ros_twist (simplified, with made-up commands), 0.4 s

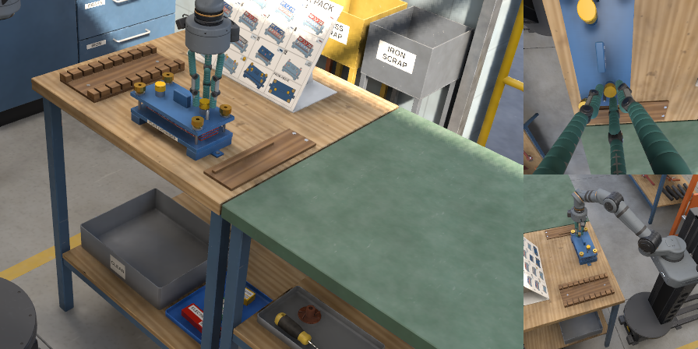R 509 -410 976, 2 0 -100, 76 65 2, 29. Base. Camera -559 -1476 1812, 64 52 -57, 68 -73 10

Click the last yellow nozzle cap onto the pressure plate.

twist: {linear: {x: -0.002, y: -0.002, z: 0.018}, angular: {x: 0.00, y: 0.05, z: 0.00}}
gripper: {position: 0.000}
cmd_vel: {linear: {x: 0.000, y: 0.000}, angular: {z: 0.000}}
